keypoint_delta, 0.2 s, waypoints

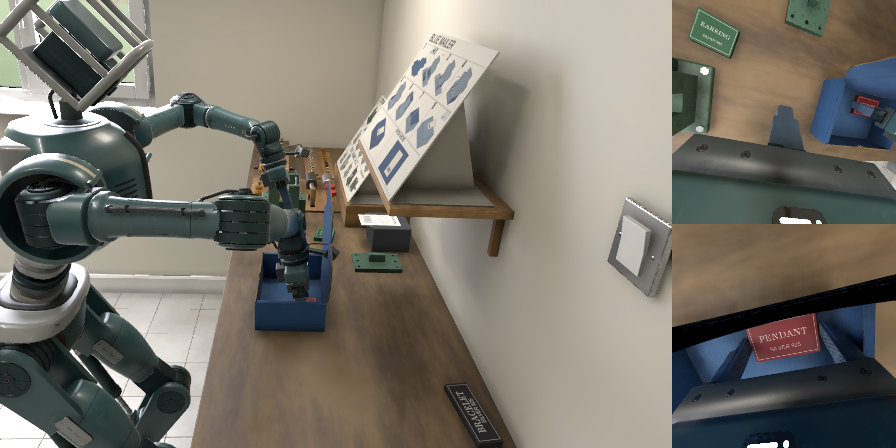R -29 669 1058, 19 98 1, 6 0 -100, 94. L -88 552 1349, 35 92 -18, 6 -21 -98, 0. Base. Camera 1487, 3 40 92, 100 -7 0

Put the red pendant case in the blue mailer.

R500452496503497505498502505 L500500500501498496500500505
